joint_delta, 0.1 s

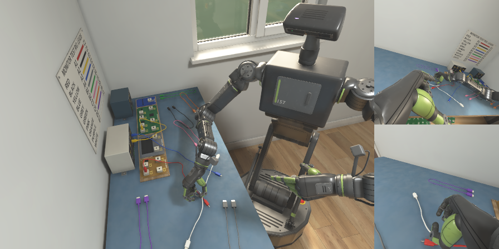R joints 27 35 -34 103 15 -66 85, 569 -200 52, 30 43 -85, 81 -58 0, 7, tips 18 30 106, 18 62 107, 7 43 73, -10 41 65, -21 39 59. L joints 67 53 -60 100 126 -55 18, 448 82 289, -49 -71 -50, -82 57 0, 72, tips 15 12 123, 15 -106 124, 6 -43 75, -10 -40 66, -22 -39 60. Torso joints 426. Base. Camera 976 112 898, -60 -47 -65, -56 83 -9

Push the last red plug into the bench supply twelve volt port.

R424574521569545554483501t500500500i500503501m500500501r500500501l500500500 L500499500499500500499501t500500500i500500500m500500500r500500500l500500500 B500500500
